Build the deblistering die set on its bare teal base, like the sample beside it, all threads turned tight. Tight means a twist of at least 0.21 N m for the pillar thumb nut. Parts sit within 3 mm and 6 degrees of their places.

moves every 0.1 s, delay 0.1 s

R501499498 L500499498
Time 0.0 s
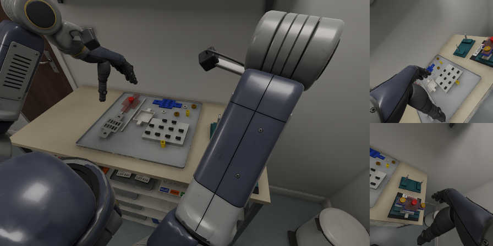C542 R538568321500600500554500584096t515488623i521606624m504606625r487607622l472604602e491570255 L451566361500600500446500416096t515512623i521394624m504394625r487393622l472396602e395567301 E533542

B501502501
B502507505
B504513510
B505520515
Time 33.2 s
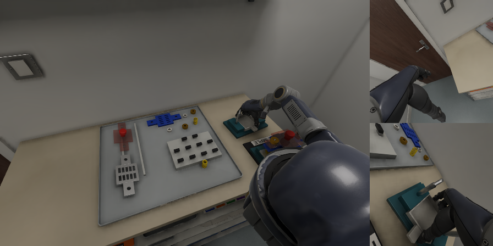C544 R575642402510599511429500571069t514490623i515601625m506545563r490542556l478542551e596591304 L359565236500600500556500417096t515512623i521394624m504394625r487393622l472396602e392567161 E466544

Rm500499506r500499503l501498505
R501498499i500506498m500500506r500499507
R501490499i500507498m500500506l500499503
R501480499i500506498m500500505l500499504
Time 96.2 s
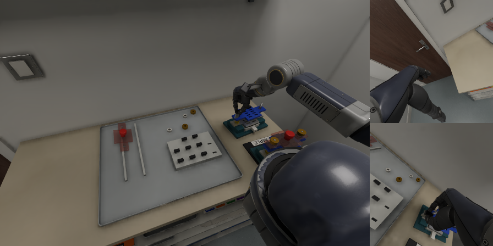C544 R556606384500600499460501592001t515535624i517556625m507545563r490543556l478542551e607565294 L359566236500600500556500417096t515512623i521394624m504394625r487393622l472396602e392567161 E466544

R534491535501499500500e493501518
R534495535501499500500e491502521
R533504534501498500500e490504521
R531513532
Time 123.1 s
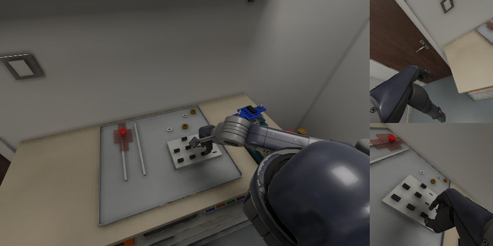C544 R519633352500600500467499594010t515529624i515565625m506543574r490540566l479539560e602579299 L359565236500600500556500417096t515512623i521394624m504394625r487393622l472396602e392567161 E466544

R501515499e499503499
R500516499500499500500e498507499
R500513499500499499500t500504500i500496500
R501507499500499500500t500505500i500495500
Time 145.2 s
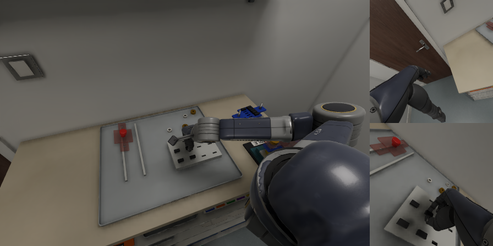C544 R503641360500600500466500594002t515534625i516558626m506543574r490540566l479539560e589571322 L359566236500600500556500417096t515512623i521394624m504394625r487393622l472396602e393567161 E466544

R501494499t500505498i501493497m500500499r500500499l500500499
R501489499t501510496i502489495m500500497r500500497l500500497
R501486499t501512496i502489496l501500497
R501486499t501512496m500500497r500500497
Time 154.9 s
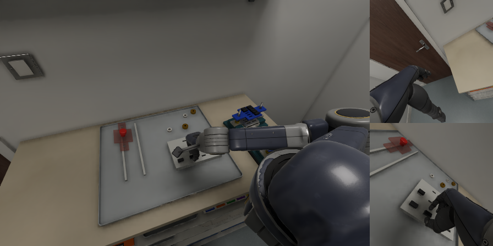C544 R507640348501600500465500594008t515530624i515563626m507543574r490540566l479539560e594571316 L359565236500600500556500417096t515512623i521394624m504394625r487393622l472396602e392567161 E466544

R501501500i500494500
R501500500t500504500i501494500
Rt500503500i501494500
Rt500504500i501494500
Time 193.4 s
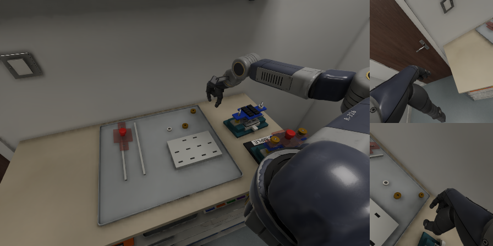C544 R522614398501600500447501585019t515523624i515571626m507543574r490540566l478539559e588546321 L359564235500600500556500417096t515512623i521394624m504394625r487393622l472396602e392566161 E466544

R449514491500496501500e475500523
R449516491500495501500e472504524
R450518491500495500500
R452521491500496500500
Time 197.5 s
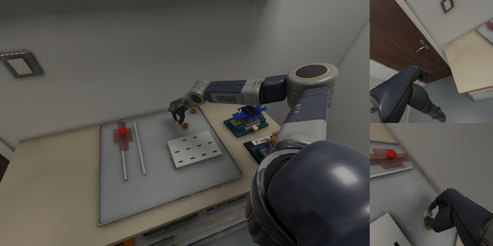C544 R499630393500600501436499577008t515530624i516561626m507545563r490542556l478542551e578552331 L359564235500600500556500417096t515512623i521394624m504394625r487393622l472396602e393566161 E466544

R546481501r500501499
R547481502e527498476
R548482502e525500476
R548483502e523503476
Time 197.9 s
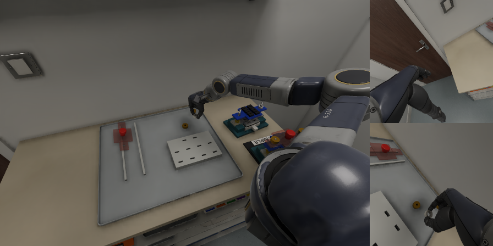C544 R517623393500600500436499577008t515530624i516561626m507545563r490542556l478542550e590551320 L359564235500600500556500417096t515512623i521394624m504394625r487393622l472396602e392565161 E466544

R548484501e520504477
R548485501e518505477
R548486502e515507480
R548487502e512506483
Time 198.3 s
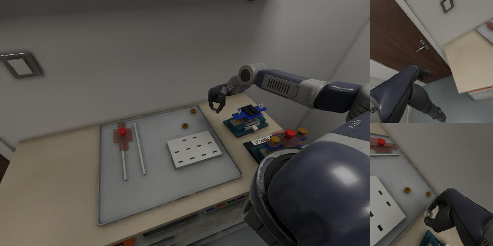C544 R538616394499600500436499577008t515530624i516561626m507545563r490543556l478542550e599554310 L359564235500600500556500417096t515512623i521394624m504394625r487393622l472396602e392566161 E466544

R546489501500499500500e510507485
R541493501e507506489
R534497501
R521502500
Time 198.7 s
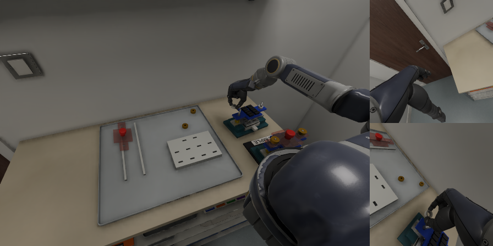C544 R557612395499600500436499577008t515530624i516561626m507545563r490543556l478542550e602557304 L359564236500600500556500417096t515512623i521394624m504394625r487393622l472396602e392566161 E466544

R511506500t502512496i501489496
R504505500
hold
hold
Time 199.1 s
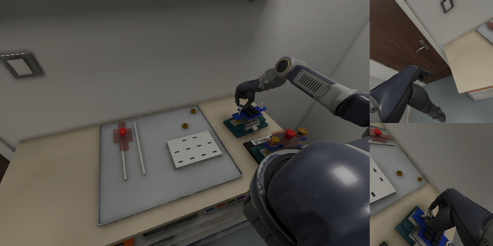C544 R561614396499600500436499577007t516531624i515561626m507545563r490543556l478542550e602558303 L359564236500600500556500417096t515512623i521394624m504394625r487393622l472396602e392566161 E466544

hold
R501502498501500499500t500510497
R501505497502500499500
R500509498502500500500
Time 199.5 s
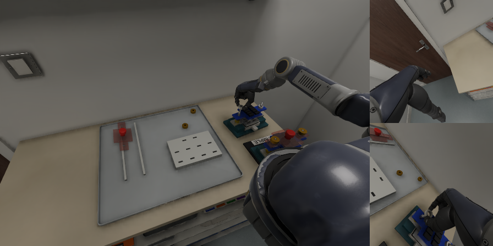C544 R561615395500600501436499576007t517531624i515561626m507545563r490543556l478542550e603559303 L359564236500600500556500417096t515512623i521394624m504394625r487393622l472396602e392566161 E466544

R500512498
R501514499
R501513499
R500513499e499506502
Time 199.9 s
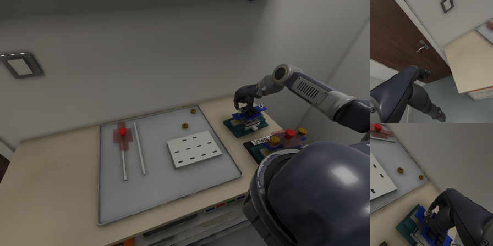C544 R561621395500600502436498576008t517531624i515561626m507545563r490543556l478542550e603563302 L359564236500600500556500417096t515512623i521394624m504394625r487393622l472396602e392566161 E466544

R500512499e499504502
R500507499
hold
Rt499511497
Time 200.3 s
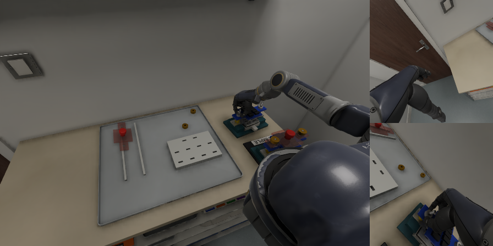C544 R561625395500600503436498576008t517531624i515561625m507545563r490543556l478542550e603564303 L359564236500600500556500417096t515512623i521394624m504394625r487393622l472396602e392566161 E466544

hold
Rt499508498i501491498
Rt500503499i500497499
Rt501499500i500501500
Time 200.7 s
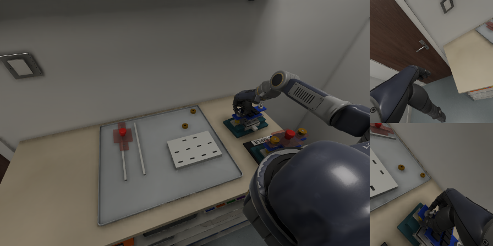C544 R561625395500600502436498576008t516530624i515562626m507545563r490543556l478542550e603564303 L359564236500600500556500417096t515512623i521394624m504394625r487393622l472396602e392566161 E466544

Rt501498500i500502500
R501499499t501497500i500503500
R501491499t500496500i500504500
R500482499i500506500m500500502r500499502l500499501
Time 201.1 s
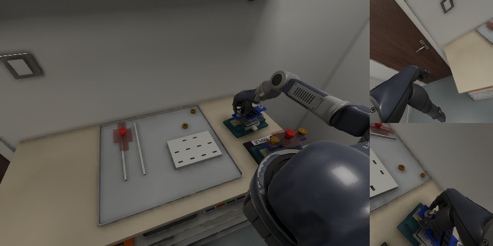C544 R561624395500600502436498576012t517528624i515564626m507545563r490543556l478542550e603563303 L359564236500600500556500417096t515512623i521394624m504394625r487393622l472396602e392566161 E466544

R499478499t499489500i500512499m500499507r500498506l501498505
R496479499t499492501i500510500m499499508r500499505l500498504
R485484498500498501500t499493500m499499508r500499503l501498506e498488503
R473491496499497502500m500500505r500500502l500500503
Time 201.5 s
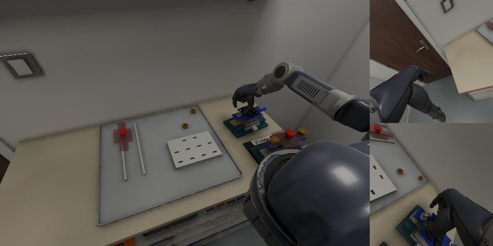C544 R559616395500600503435498576026t515518624i515575625m506544569r490541561l478540555e603559303 L359564236500600500556500417096t515512623i521394624m504394625r487393622l472396602e392566161 E466544

R461496495499496502500m500500503r500500502l500500503
R452498495499495502500m500500502r500500502l500500502e491495515
R448500494499494502500r500500502e489496518
R447501493499494503500r500500502e487497520
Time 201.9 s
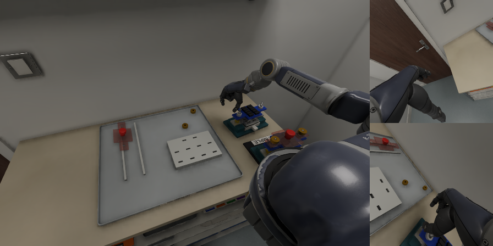C544 R538614393497600500429497571028t515517624i515576626m506543574r490541563l478539558e599556309 L359564236500600500556500417096t515512623i521394624m504394625r487393622l472396602e392565161 E466544

R447502493500494503500r500500502l501500501
R447502493500494503500r500500502
R447503493499494503500e481501523
R447503494499494503500e477500525
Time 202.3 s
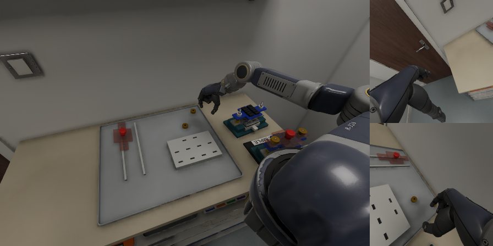C544 R517615391493600499424495565028t515517624i515576626m506543574r490541565l479539559e592556319 L359564235500600500556500417096t515512623i521394624m504394625r487393622l472396602e392566161 E466544

R447504494500494503500e475503525
R447504493500494503500e473504525
R447504493500494503500e471504524
R448505493500494503500e469506523
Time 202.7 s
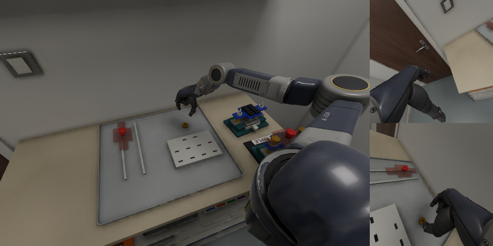C544 R494617388489599497419493558028t515517624i515576626m506543574r490541566l479539559e581557329 L359564235500600500556500417096t515512623i521394624m504394625r487393622l472396602e392566161 E466544

R448506494500494504500e468508521
R447505494500494504500
R447507493500494503500
R448506494500495503500
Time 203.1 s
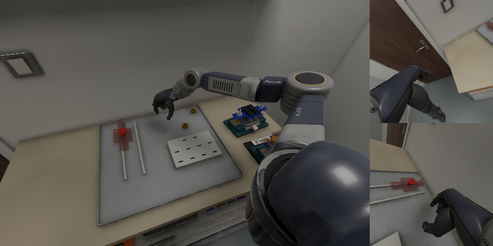C544 R470620385485599495414489550028t515517624i515576626m506543574r490541566l479539559e566561338 L359564235500600500556500417096t515512623i521394624m504394625r487393622l472396602e392565161 E466544

R448507494500495503500e459511514
R448508494500494503500e457512511
R449509493500494503500e456515508
R452510494501495504500e458516505
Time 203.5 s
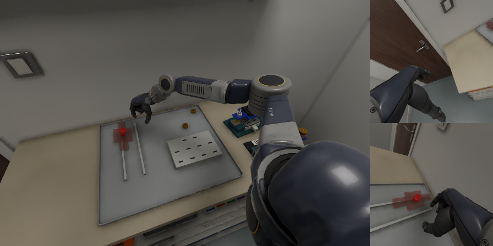C544 R447624383482598493410486542028t515517624i515576626m506543574r490541566l479539559e547567343 L359564235500600500556500417096t515512623i521394624m504394625r487393622l472396602e393566161 E466544

R461511495501496503500e464515502
R471511496500497502500e472514499
R484512498500498502500e483511498
R495512499e492511498
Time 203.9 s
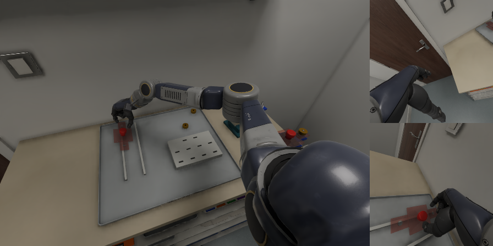C544 R431629381479597492409483537028t515517624i515576626m506543574r490541566l479539559e535573343 L359564235500600500556500417096t515512623i521394624m504394625r487393622l472396602e393566161 E466544

R501507500
R501502499
hold
hold
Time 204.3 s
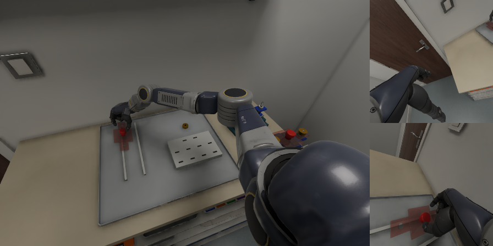C544 R430632381478597492409482537028t515517624i515576626m506543574r490541566l479539559e534575343 L359564235500600500556500417096t515512623i521394624m504394625r487393622l472396602e393566161 E466544

R502507500
R502514500500501499500
R502515500
R502512500t500504501i500495500
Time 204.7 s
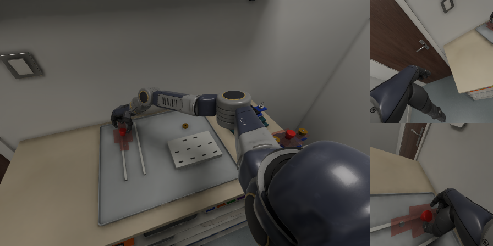C544 R430637381479597492409483537028t515517624i515576626m506543574r490541566l479539559e534577343 L359564235500600500556500417096t515512623i521394624m504394625r487393622l472396602e393566161 E466544

R502507499t500512501i500487500
Rt500512500
Rt500502499i500497499
Rt501506498i501493498m500500499r500500499l500500499
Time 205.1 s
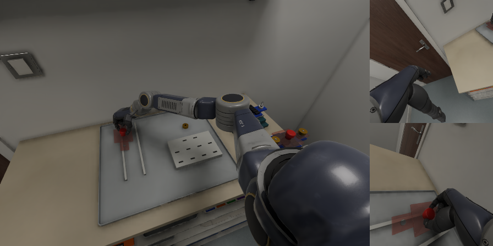C544 R430639381479597492409483537016t515525625i515568626m506543574r490541566l479539559e534579342 L359564235500600500556500417096t515512623i521394624m504394625r487393622l472396602e393566161 E466544

Rt501513497i502486496m500500497r500500497l500500497
R501498500t501518495i502483495l501500497
R501493500m500500497r500500497
R501489499t501518495i502484495m500500497r500500497l501501498
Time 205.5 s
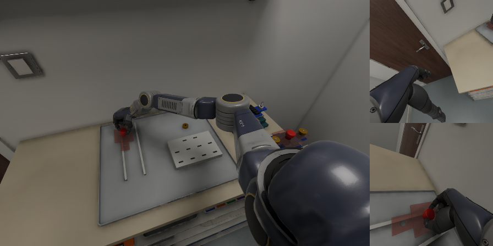C544 R430638381479597492409483537014t515526624i515566625m506544571r490541563l479539557e534578342 L359564235500600500556500417096t515512623i521394624m504394625r487393622l472396602e393566161 E466544

R501486499m500500497l500500498
R501487499m500500497r500500497l500500498
R501491500m500500497r500500497l500500498e500492501
hold
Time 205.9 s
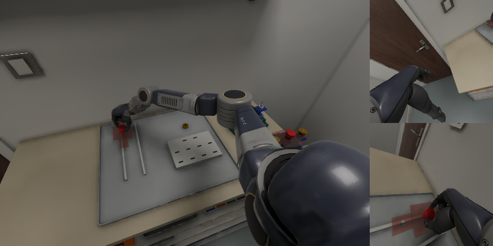C544 R430633381479597493409483537014t515526624i515566625m506544567r490540559l479540554e534575343 L359564235500600500556500417096t515512623i521394624m504394625r487393622l472396602e393566161 E466544

R501498499t502517495m500500497r500501497l500501498
hold
R502498499
R507494500500501500500m500501498r499501499l500501499
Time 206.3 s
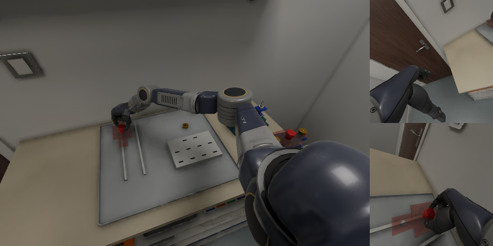C544 R431632381479597492409483538014t515526624i515566625m506544565r490541557l478541552e534574343 L359564235500600500556500417096t515512623i521394624m504394625r487393622l472396602e393566161 E466544

R514488501500504499500
R526483504499507498500
R537482505498510498500
R546482506498513498500e536471498
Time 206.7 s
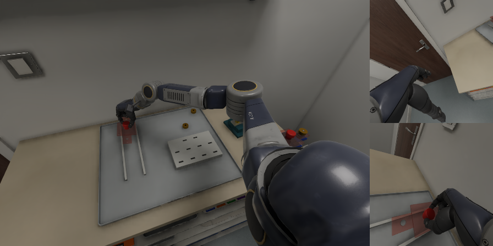C544 R441627383481598493413486547014t515526624i515566625m506545563r490542556l478542551e544567344 L359564235500600500556500417096t515512623i521394624m504394625r487393622l472396602e393566161 E466544

R550483506498514497500e535467495
R551483506498514497500e535467491
R551484506498514497500
R551485506498514497500
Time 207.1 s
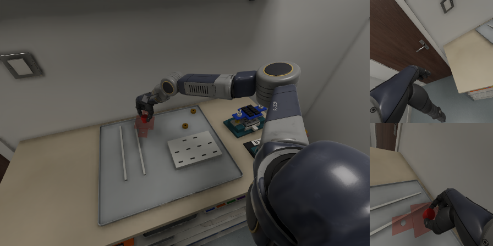C544 R462620386483598495424490565014t515526624i515566625m506545563r490542556l478542551e560553340 L359564235500600500556500417096t515512623i521394624m504394625r487393622l472396602e393566161 E466544

R551486506498514497500
R551486507498515496500e530490484
R551486507498515496500e532501483
R551486507499514497500e529498482
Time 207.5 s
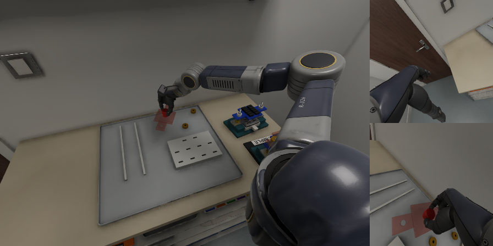C544 R487613389487599496442496582014t515526624i515566625m506545563r490542556l478542551e574548332 L359564235500600500556500417096t515512623i521394624m504394625r487393622l472396602e393566161 E466544

R552487507499514497500e527497481
R551487507499514497500e526499480
R551489506499514497500e522494480
R552489506499515497500e519491480
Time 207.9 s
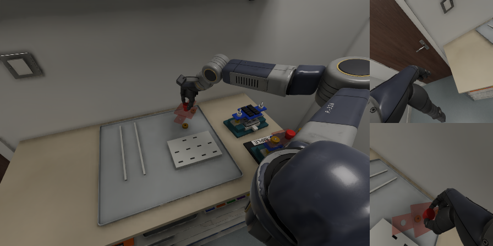C544 R507609392490599497459499591014t515526624i515566625m506545563r490542556l478542551e586546323 L359564235500600500556500417096t515512623i521394624m504394625r487393622l472396602e392566161 E466544

R551489506499515497500e519500481
R551490507499515497500
R552491507500515497500
R553491507500514497500
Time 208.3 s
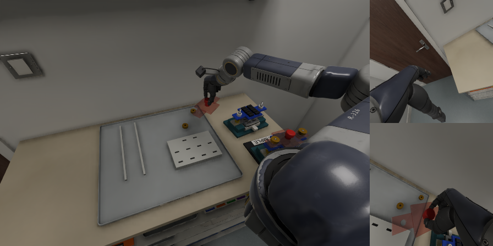C544 R532604396494600498483501599014t515526624i515566625m506545563r490542556l478542551e593545315 L359564235500600500556500417096t515512623i521394624m504394625r487393622l472396602e392566161 E466544

R552492506500514498500
R552493507500515498500e511505486
R552494507500515497500e509505488
R552497507500515497500e507500489
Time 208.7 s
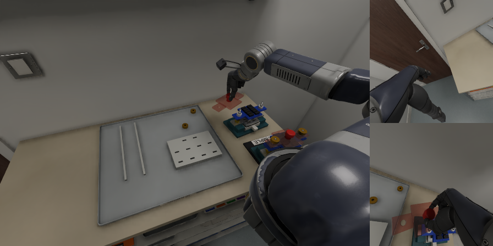C544 R552602399497600498503502600014t515526624i515566625m506545563r490542556l478542551e598546308 L359564235500600500556500417096t515512623i521394624m504394625r487393622l472396602e392566161 E466544

R551500506501515497500e505498491
R547505505501514498500e504500493
R539510504500511498500e503503496
R526513503500507498500e502506499
